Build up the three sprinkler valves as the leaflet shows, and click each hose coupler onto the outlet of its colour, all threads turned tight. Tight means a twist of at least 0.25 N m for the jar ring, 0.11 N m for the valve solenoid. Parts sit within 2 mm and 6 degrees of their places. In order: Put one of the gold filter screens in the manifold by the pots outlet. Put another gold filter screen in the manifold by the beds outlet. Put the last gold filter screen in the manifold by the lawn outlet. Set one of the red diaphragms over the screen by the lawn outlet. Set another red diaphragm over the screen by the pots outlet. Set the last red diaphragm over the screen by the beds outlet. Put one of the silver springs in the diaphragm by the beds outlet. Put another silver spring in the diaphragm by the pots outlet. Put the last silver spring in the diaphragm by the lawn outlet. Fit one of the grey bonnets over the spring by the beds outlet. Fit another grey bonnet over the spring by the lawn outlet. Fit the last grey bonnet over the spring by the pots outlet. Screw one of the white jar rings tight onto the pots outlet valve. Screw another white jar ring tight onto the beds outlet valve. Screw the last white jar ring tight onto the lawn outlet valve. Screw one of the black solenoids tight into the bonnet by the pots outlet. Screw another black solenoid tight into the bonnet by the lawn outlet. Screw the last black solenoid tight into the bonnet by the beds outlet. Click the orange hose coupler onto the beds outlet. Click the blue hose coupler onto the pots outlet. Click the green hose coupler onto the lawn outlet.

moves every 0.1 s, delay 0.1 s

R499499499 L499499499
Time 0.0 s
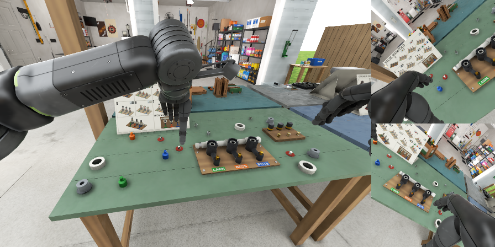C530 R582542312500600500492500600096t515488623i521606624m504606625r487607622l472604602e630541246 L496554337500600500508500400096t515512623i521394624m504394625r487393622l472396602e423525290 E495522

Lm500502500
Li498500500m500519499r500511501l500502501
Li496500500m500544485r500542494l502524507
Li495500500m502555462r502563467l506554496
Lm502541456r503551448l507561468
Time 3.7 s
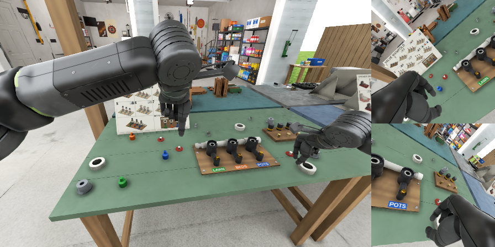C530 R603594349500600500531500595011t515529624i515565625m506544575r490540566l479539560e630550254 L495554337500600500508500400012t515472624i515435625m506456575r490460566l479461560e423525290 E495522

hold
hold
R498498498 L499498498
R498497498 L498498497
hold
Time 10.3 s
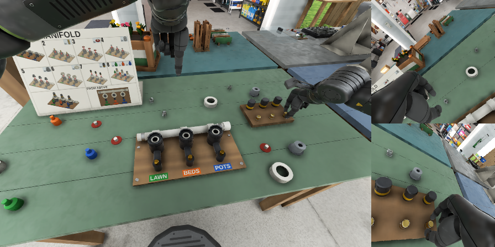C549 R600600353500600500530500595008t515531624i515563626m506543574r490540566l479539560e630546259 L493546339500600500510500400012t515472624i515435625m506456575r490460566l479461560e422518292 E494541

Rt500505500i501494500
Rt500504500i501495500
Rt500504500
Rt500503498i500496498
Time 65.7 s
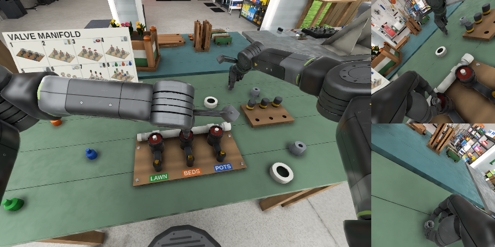C549 R556604404500600500511500599008t515531624i515563626m506543574r490541566l478539559e581543307 L500589319501600500489500401008t515470624i516439626m506455563r490458556l478459551e417541297 E494541

Rt500504500i500495500 Lt500503500i499497500
Rt500501499i500498499 Lt500507500i499491500m500500503r500501502l500501501
Rt501505498i501494498m500500499 Lt500505500m500501504r500501506l500502505
Rt501510497i502491497m500500497r500500497l501501498 Li500495499m500501508r500500505
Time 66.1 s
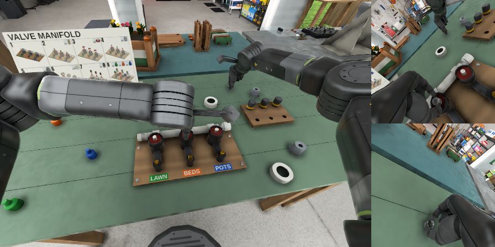C549 R556604404500600500511500599006t515532624i515561626m506544574r490540566l478539559e581543307 L500589319501600500489500401015t515474624i515434626m506456564r490459557l478459552e417541297 E494541

Rt501511497i502490497l501501497 Lr500500503l500501503
Rm500500497 Lr500500502l501500502
Rm500500497r500500497l501500498 Lm500500502r500500502
R499495496m500500497l500500498 L498494500m500500502r500500502l501500502
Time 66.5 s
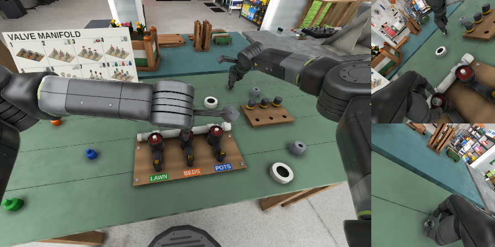C549 R556604404500600500511500599004t515533624i516560625m506544571r490541563l479540556e581543307 L500589319501600500489500401018t515476624i515430625m506457571r490459562l478461557e417541297 E494541

R497489493m500500497r500500497l500500498 L497487503500502500500m500500502r500500502l500500502
R494483484500501500500 L490486513500505500500m500500502r500500502
R489481471500503500500m500500497r499500497l500501498 L481492526500509500500r500500502
R485481461500504500500 L472501538500513500500
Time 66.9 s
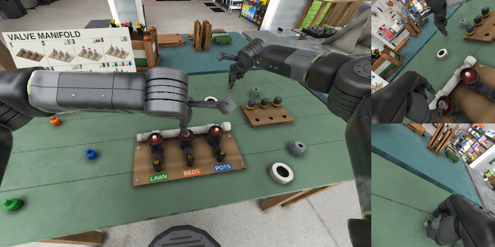C549 R554600400500600500512500599004t515533624i516560625m506544568r491540560l479540554e583540305 L497585323501600500484500401018t515476624i515430625m506457573r490459565l478461559e415540296 E494541

R482482454500504500500 L469506544500517500500e468512487
R481482451500505500500m500500497r500501498l500501498e516475484 L468509546500518500500
R481482450499505500500e511474485 L468508546501519500500
R481482450499505500500e509478486 L469509545501520500500
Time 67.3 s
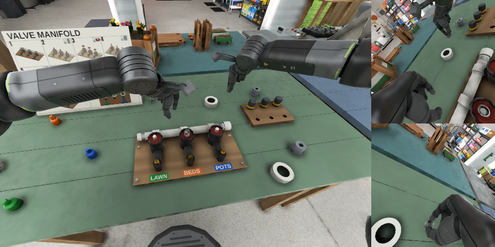C549 R547593381500600501519499598004t515533624i516560625m506544564r490541557l478541552e593529298 L486587341500600499462499408018t515476624i515430625m506457574r490459566l478461559e403544291 E494541

R481483450499506500500m500501499r500502499 L469509544501520500500
R481486450499506500500 L469511544501519500500
R481485450499506500500 L468509546501519500500
R480487449499506499500 L469510545501518500500
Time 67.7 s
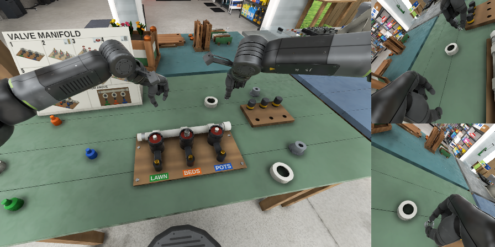C549 R539586359500600501528499596005t515533624i516560625m506545563r490543556l478541551e597519292 L471592363500600499435499424018t515476624i515430625m506457574r490459566l478461559e400552290 E494541

R480489449499506499500 L472510541501516500500
R480490448499505500500e493483495 L477511533501513500500
R480491447499505500500 L484513522501509500500
R481491450499505500500 L492510510
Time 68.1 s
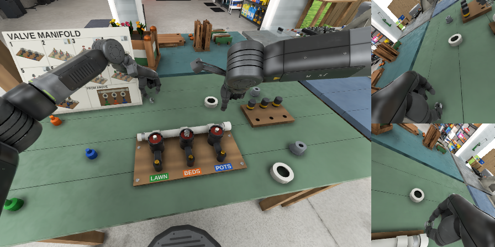C549 R531582338500600501535499594005t515533624i516560625m506545563r490543556l478541551e595513289 L462597377501600499422500437018t515476624i515430625m506457574r490459566l478461559e409556294 E494541

R482493453499504500500 L496505503501501501500
R486498463499503500500
R491505478
R495508490
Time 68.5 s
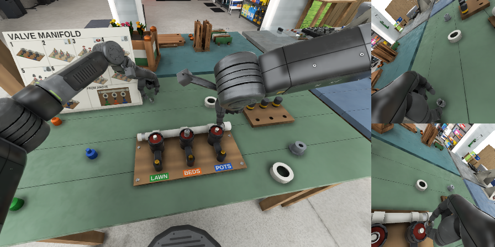C549 R526581324500600501539499592005t515533624i516560625m506545563r490543556l478541551e591509290 L461599378500600500422500438018t515476624i515430625m506457574r490459566l478461559e410557295 E494541

hold
hold
R500499499t502510497
hold
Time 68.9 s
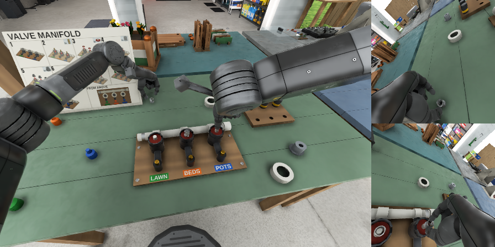C549 R525583323500600500539500592005t515533624i516560625m506545563r490543556l478541551e589510291 L461599378500600500422500438018t515476624i515430625m506457574r490459566l478461559e410557295 E494541

hold
hold
hold
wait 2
R501503499 L500504499500501500500
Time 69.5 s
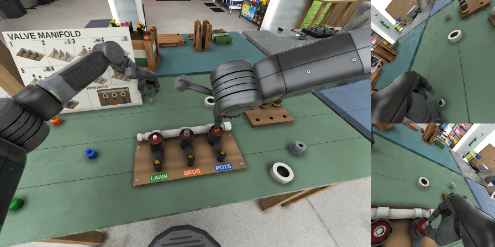C549 R525584323500600500539500592005t516533624i516560625m506545563r490543556l478541551e589510291 L461599378500600500422500438018t515476624i515430625m506457574r490459566l478461559e409557295 E494541

R501506499 L500510499
R501508499 L500513498
R500507499e496500502 L500511498
R500507499 L500506499
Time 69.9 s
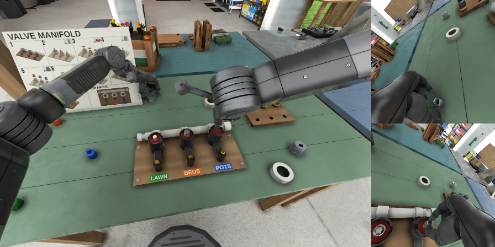C549 R525587323500600500539500592005t516533624i516560625m506545563r490543556l478541551e589511292 L461604378500600500421500439018t515476624i515430625m506457574r490459566l478461559e409560294 E494541

R500505499
hold
hold
R500499499
